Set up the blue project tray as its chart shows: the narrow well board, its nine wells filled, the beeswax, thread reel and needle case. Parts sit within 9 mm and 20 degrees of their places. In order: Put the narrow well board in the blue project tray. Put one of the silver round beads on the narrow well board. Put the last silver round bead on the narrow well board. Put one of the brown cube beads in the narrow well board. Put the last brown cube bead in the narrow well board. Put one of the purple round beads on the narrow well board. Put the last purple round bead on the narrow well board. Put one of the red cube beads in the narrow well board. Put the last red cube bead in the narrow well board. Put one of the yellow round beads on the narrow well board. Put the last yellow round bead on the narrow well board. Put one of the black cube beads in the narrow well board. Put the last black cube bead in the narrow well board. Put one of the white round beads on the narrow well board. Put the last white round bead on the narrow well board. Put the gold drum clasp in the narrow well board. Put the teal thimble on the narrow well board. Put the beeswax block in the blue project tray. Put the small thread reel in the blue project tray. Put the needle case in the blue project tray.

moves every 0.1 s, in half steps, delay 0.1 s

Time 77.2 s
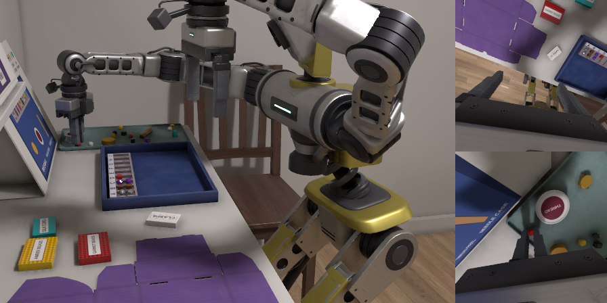C520 R400615581500600500530500595011e460568619 L490557452500600500462500592110e551527424

R535456450500486500500
R552472430502482500500e499482494
R561488417500480500500
R565498410500478500500
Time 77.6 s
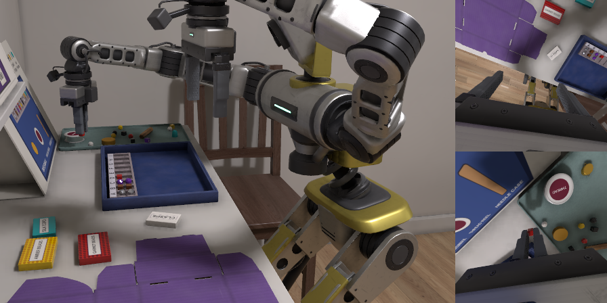C520 R406606571500600500522500598011e460565618 L490557452500600500462500592110e551527424

R567502410498480498500
R567502410500480498500
R567500410500480500500
R565500410498478500500
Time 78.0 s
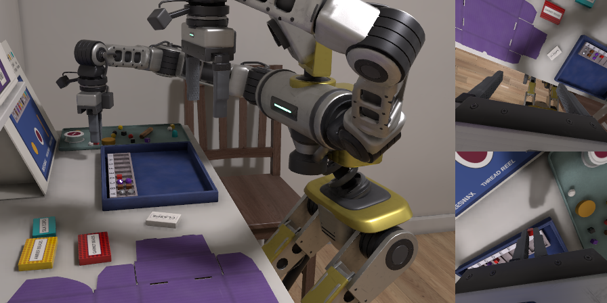C520 R420606552500600501506499600011e457564613 L490557452500600500462500592110e551527424

R564500412498478500500e484486450
R564500412500480500500
R564502414500480500500 L500500500
R555512424498480498500
